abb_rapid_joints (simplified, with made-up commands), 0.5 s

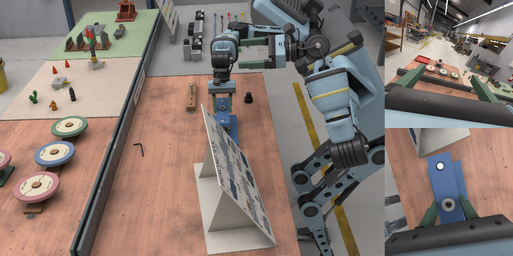R joints 125 10 -90 91 -82 75 -9, 481 75 124, 0 27 -96, 100 0 0, 50. L joints 74 80 22 129 77 -76 -137, 413 410 512, 99 -11 -7, -10 -98 16, 110. Torso joints 373. Base. Camera 477 1587 1013, 7 -84 -54, -100 -5 -7
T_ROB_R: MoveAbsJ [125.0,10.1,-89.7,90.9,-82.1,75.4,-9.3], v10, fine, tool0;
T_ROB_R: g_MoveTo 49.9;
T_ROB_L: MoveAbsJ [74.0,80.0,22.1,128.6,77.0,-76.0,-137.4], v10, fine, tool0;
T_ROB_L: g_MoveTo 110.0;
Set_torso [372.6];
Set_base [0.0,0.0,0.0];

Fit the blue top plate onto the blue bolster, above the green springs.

T_ROB_R: MoveAbsJ [123.1,10.4,-90.9,91.6,-84.0,73.8,-9.1], v50, fine, tool0;
T_ROB_R: g_MoveTo 37.2;
T_ROB_L: MoveAbsJ [74.0,79.9,22.3,128.6,77.0,-76.1,-137.4], v10, fine, tool0;
Set_base [0.2,0.2,0.0];
